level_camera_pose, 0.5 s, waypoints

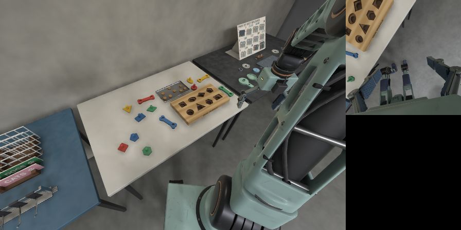R 368 465 406, 0 100 0, 100 0 -7, 138. Base. Camera 750, 0 79 62, 100 0 0
R592616352500600500600500493138 B500500500

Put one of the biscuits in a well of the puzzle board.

R592617352500600500600500493138 B557457583
